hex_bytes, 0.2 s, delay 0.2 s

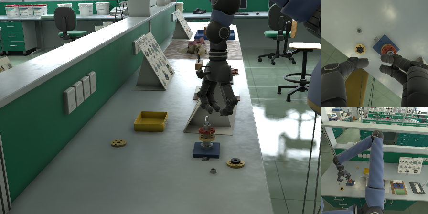R 179 433 1290, 1 100 -4, -51 4 86, 27, tips 0 -26 159, 15 24 160, -15 24 160. Camera 590, -1 30 95, 100 3 0

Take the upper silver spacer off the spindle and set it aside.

8068788937DF7F483BD29800800800800800800800800800
